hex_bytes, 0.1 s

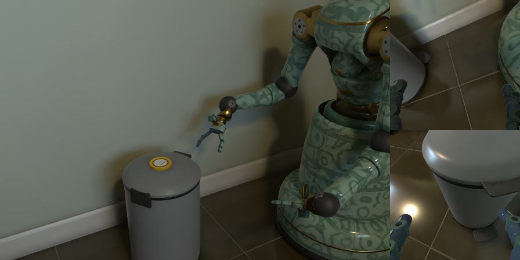R 44 627 1145, -42 62 -66, -80 9 59, 80, tips 0 -46 97, 0 45 97. L 280 724 949, -38 56 74, 91 35 20, 83, tips 0 50 96, 0 -49 97. Camera 1013, 0 44 90, 100 1 0

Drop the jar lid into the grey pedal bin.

8F882887C7747DA83D04A800800800800800800800800800800800800000800800800800800800
